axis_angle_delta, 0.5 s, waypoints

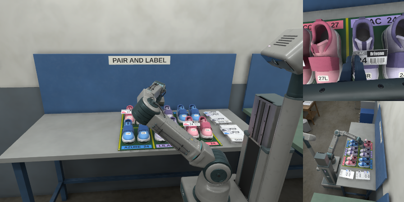R 274 -542 87, 8 -51 -85, -100 -4 -7, 4. Base. Camera 402 646 585, -9 -94 -34, -100 9 1

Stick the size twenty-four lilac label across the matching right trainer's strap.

position: 0.0 0.1 0.3; rotation: -0.97 -0.16 -0.16 0.5; gripper: 0.7
base: 0.0 0.0 0.0
